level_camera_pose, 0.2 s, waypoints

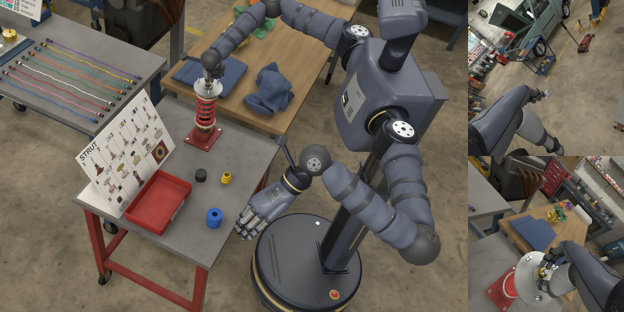R 38 1199 1401, 0 100 0, 18 0 98, 25, tips 15 27 125, 23 66 126, 7 67 125, -10 40 66, -21 39 60. L 172 961 625, 0 100 0, 87 0 50, 96, tips 15 12 123, 21 -106 124, 4 -106 125, -13 -107 122, -28 -104 102. Base. Camera 1512, 9 76 65, 99 -11 0
R510800600500600500518500598025t500500500i500500500m500500500r500500500l500500500 L543740406500600500587500550096t500500500i500500500m500500500r500500500l500500500 B500500500

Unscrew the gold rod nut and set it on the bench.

R510799600500600500518500598025m499500500
